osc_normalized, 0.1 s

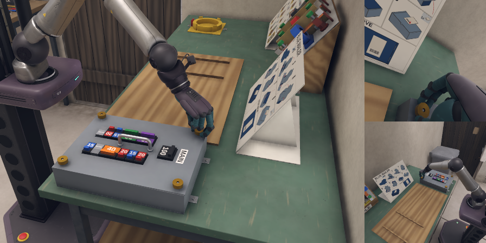R 681 -119 87, 0 0 -100, 95 -32 0, 17, tips 15 30 124, 24 62 126, 5 64 125, -10 40 63, -21 39 57. Base. Camera 844 -919 672, -21 80 -56, 96 26 1

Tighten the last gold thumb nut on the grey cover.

[0.000, 0.000, 0.000, -0.001, 0.000, -0.066, 0.94, 0.000, 0.000, 0.000, 0.000, 0.000, 0.000, 0.000, 0.000, 0.000, 0.000, -0.001, -0.009, 0.000, 0.000, 0.000, 0.000, 0.000, 0.000]
